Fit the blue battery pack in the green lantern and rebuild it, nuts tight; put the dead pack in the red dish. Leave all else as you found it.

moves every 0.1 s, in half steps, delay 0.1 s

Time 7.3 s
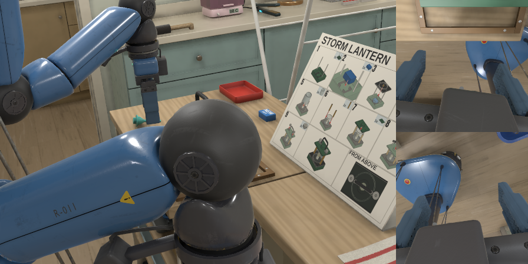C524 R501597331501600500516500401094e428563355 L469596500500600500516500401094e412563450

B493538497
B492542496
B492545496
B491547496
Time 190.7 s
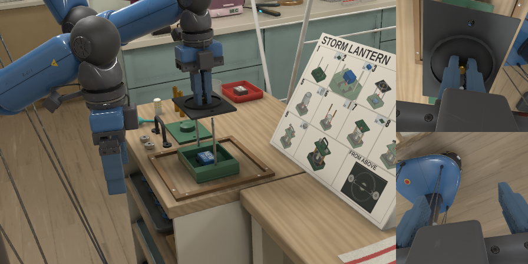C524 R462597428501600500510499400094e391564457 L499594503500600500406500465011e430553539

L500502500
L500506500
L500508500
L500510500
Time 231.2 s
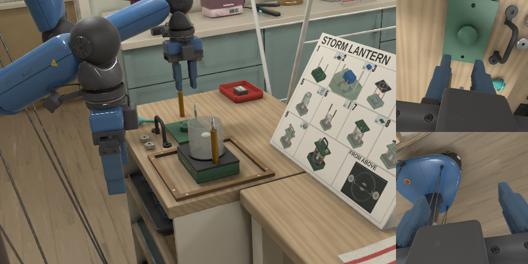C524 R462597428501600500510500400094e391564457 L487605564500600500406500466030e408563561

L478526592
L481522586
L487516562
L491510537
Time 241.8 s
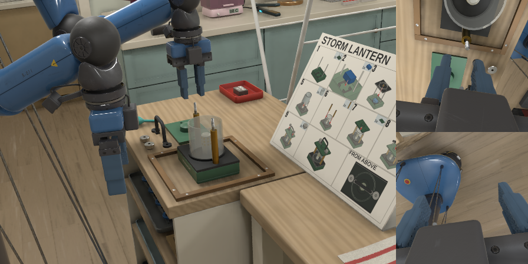C524 R462597428501600500510500400094e391564457 L492598525500600500406500466030e419559550

L486562572
L486564572
L486562572
L485562571
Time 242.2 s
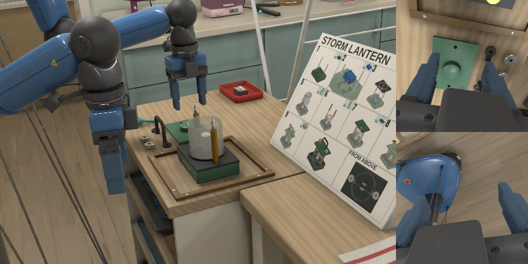C524 R462597429501600500510499400094e391564457 L489612541500600500406500466059e411562556

L487560567
L490552560
L492536544
L494522526
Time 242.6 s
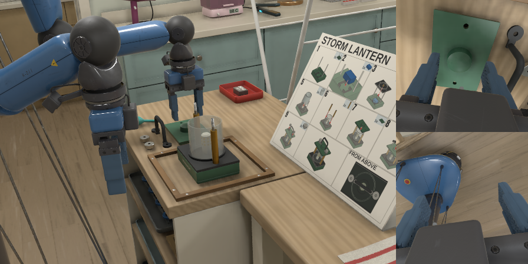C524 R462597428501600500510499400094e391564457 L487623554500600500406500466059e407563559

L496510512
hold
hold
L499510498
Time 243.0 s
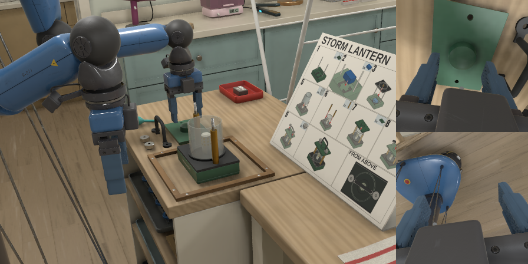C524 R462597428501600500510499400094e391564457 L486625556500600500406500466059e406563559

L499520498
L500524500
L500524500
L500520500
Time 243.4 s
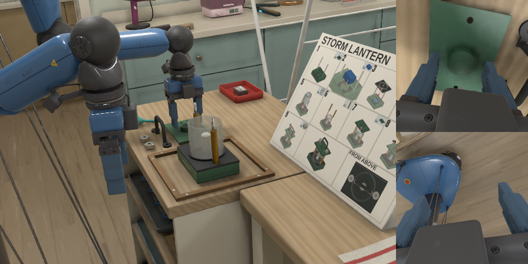C524 R462597428501600500510499400094e391564457 L486630556500600500406500466059e407563559

L500516500
L500510500
hold
hold
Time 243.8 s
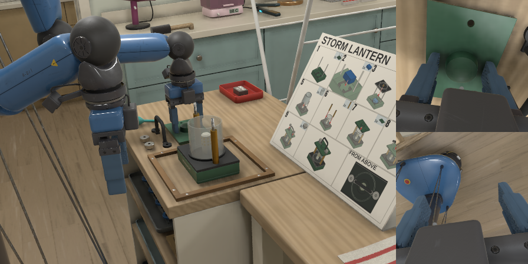C524 R462597428501600500510499400094e391564457 L486632556500600500406500466059e407563559

L500498500500500500471
hold
hold
L500500500
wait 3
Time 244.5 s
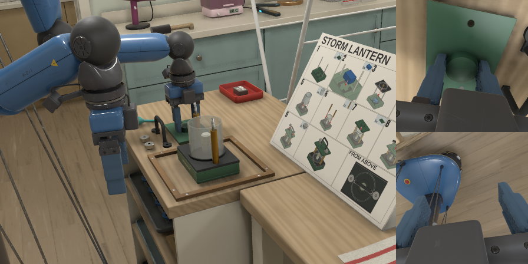C524 R462597428501600500510499400094e391564457 L486632556500600500406500466042e407563559

hold
L500490500
L500478500
L500462500
L499450498
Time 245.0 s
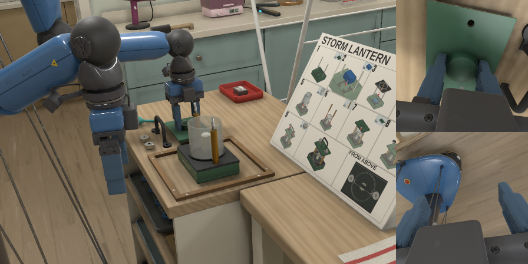C524 R462597428501600500510499400094e391564457 L486629556500600500406500466042e406563559

L499456498
L500472500
L500486500
hold
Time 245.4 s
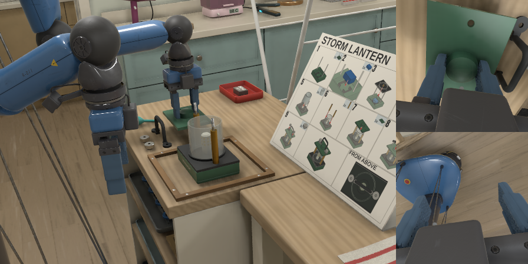C524 R462597428501600500510499400094e391564457 L486621555500600500406500466042e406563559

hold
L503490493
L503474483
L506454469
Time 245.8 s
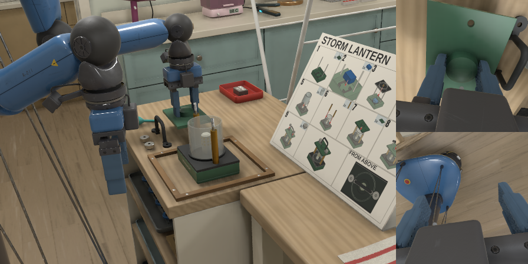C524 R462597428501600500510499400094e391564457 L486619554500600500406500466042e407563559

L510438457
L513426448
L513422445
L515420444499500498500
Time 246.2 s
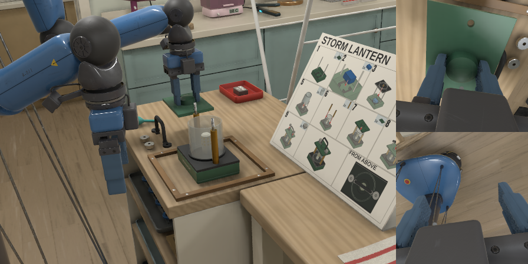C524 R462597428501600500510499400094e391564457 L489605544500600500406500466042e412562556

L516424441499500496500
L517450428499500498500
L519478414
L522492408499500503500
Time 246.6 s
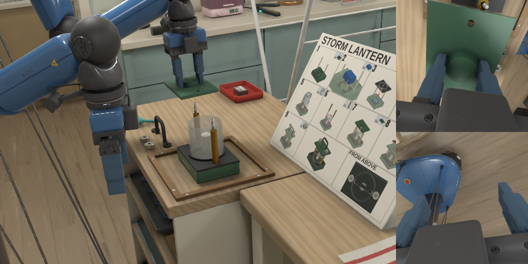C524 R462597429501600499510499400094e390564457 L492592530502600500406502466042e420559550

L524498404499500503500
L523504409
L518508420500500500500
L512508443
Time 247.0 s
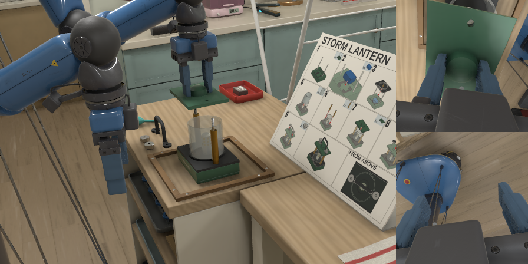C524 R462597428501600500510499400094e390564457 L497592511500600501406500466042e427555543

L508506466
L504502485
hold
hold
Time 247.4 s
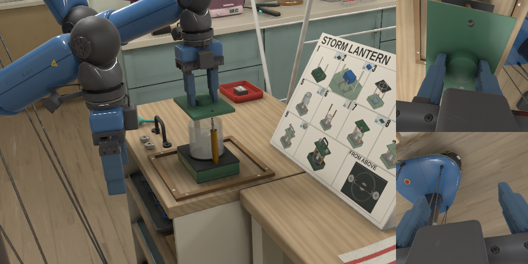C524 R462597428501600500510499400094e390564457 L499593502500600501406500466042e430553539

hold
hold
L498502501
L498506501
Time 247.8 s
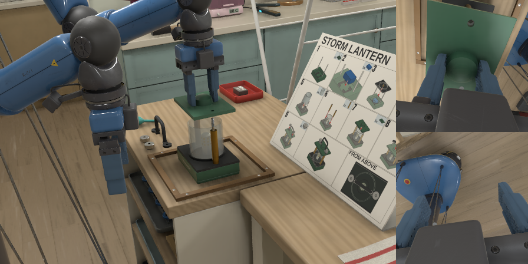C524 R462597428501600500510499400094e391564457 L499594502500600500406500466042e430553539

L498508501
L498508501
L500508500
L500508500
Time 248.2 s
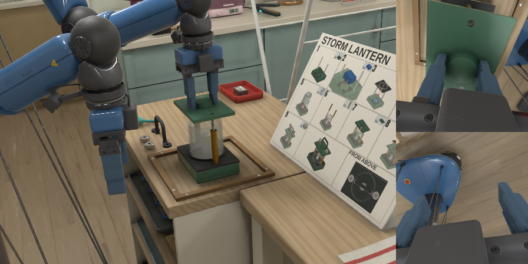C524 R462597428501600500510499400094e391564457 L499596503500600501406500466042e430553539

L500508500
L500506500
hold
hold
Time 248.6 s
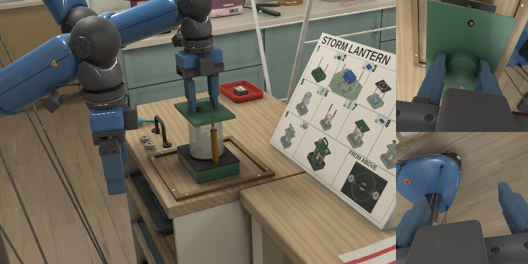C524 R462597428501600500510499400094e391564457 L499597503500600500406500466042e429553539

L500508500
L500516500
L498522501
L498522501
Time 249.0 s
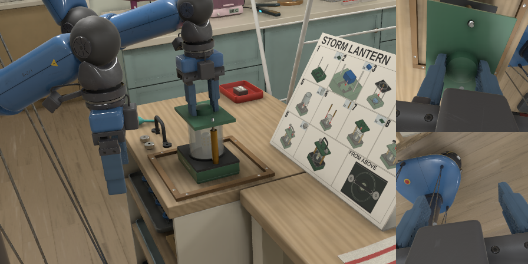C524 R462597428501600500510499400094e391564457 L499601503500600500406500466042e429554540

L500516500
L500508500500500500517
L500502500
L500502500
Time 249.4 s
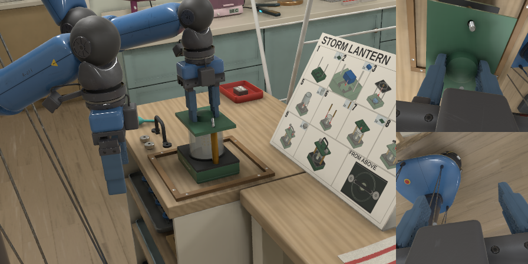C524 R462597428501600500510499400094e391564457 L499603503500600501406500466049e429554540

L500502500
hold
hold
L500496500
L500488500
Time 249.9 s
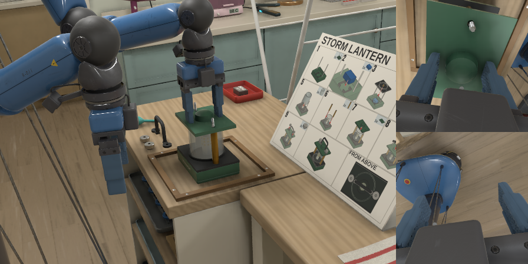C524 R462597428501600500510499400094e390564457 L499603503500600500406500466059e429554540

L500478500
L498468504
L485460520
L472460541500500500468
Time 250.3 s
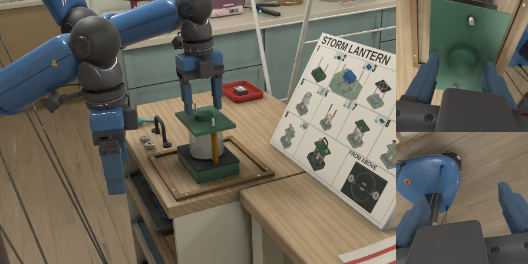C524 R462597428501600500510499400094e391564457 L498598503500600500406500466059e429554540

L458478563
L449498578
L447518582
L448532577
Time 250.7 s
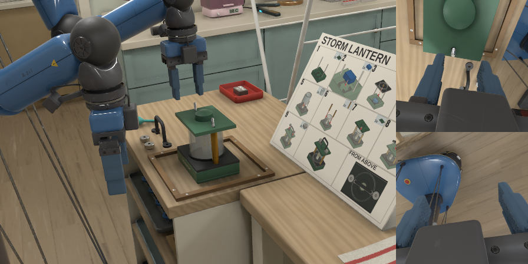C524 R462597428501600500510500400094e391564457 L487595520500600500406500466032e417560549

L452542571
L454548570
L454552570
L454550568
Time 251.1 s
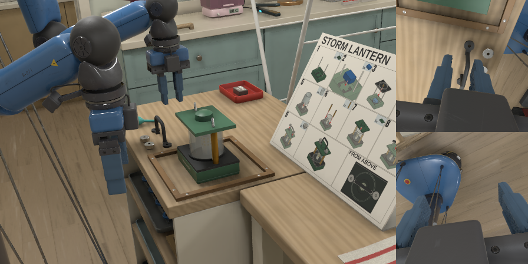C524 R462597428501600500510500400094e391564457 L477605536500600500406500466027e401564557

L456548564
L460542559
L472530544
L484520526
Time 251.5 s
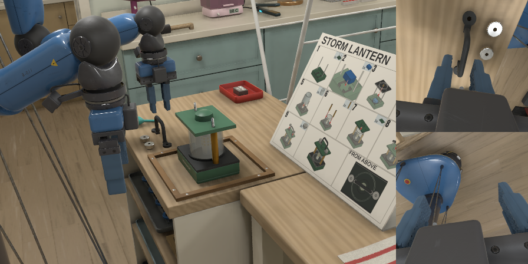C524 R462597429501600500510499400094e391564457 L468615548500600500406500466027e390564560

L493510512
hold
hold
hold
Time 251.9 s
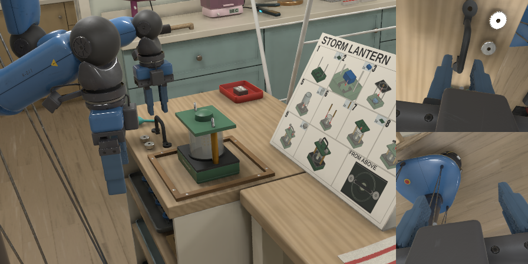C524 R462597428501600500510499400094e391564457 L468616550500600500406500466027e389564560

L498508501
L497520499
L497534499
L500540500
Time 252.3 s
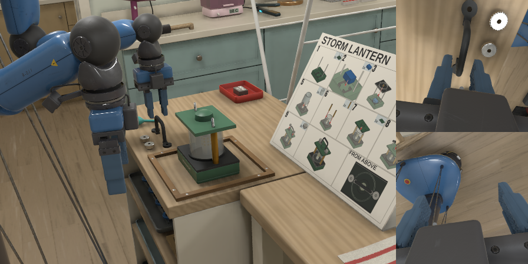C524 R462597428501600500510499400094e391564457 L467620550500600500406500466027e388564560

L500534500
L502524499
L500512500
hold
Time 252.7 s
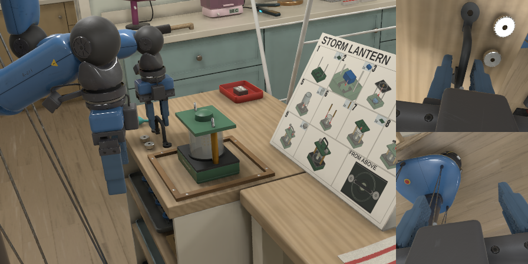C524 R462597428501600500510499400094e391564457 L467626550500600500406500466027e388564560

hold
L500500500500500500473
hold
hold
hold
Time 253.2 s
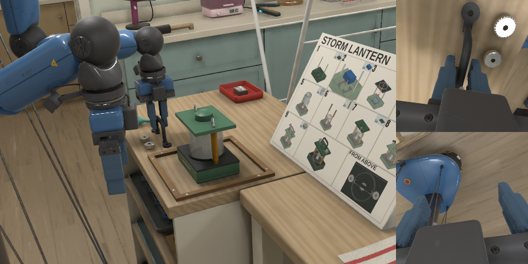C524 R462597428501600500510499400094e391564457 L467626550500600500406500466009e388564560

hold
hold
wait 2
L500490500
L500478500
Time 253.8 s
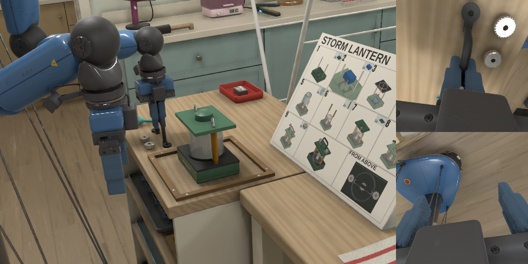C524 R462597428501600500510499400094e391564457 L467625550500600500406500466008e388564560

L500462500
L500452500
L500458500
L500472500
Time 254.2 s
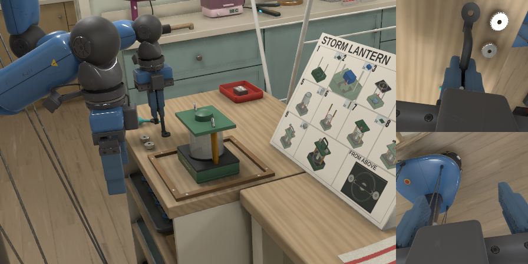C524 R462597428501600500510499400094e391564457 L467616550500600500406500466008e388564560

L500486500
hold
hold
L504490495
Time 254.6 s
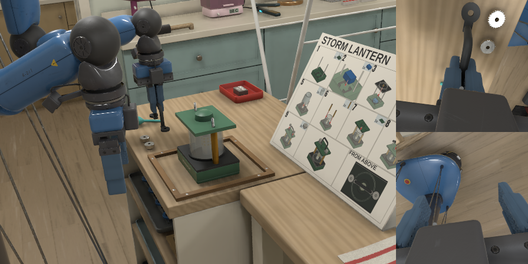C524 R462597428501600500510499400094e391564457 L467615550500600500406500466008e388564560

L510476486
L516456474
L524440464
L530428458499500498500
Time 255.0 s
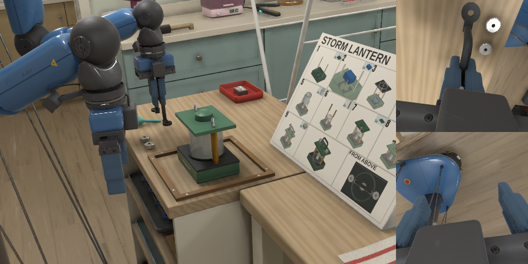C524 R462597428501600500510499400094e391564457 L471606545500600501406501466008e394564559

L531424453497500495500
L532426447494500487500
L534436443493500483500
L539452437494500487500
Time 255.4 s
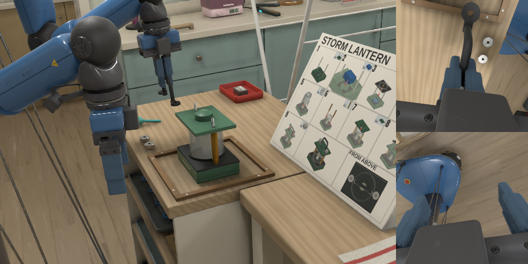C524 R462597428501600500510499400094e391564457 L478590533509600497406507466008e403563556

L548468429495500493500
L555484421498500501500
L557496420500500507500
L555500424502500511500
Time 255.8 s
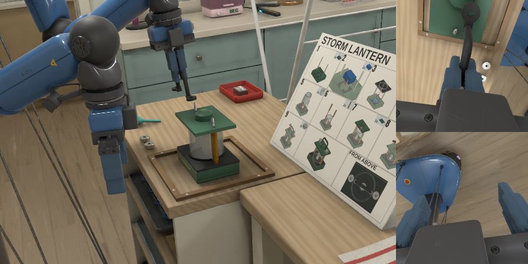C524 R462597429501600499510499400094e390564457 L488586519510599496407508465008e413561551

L549500430503500512500
L536500449504500509500
L520502469503500508500
L508502487
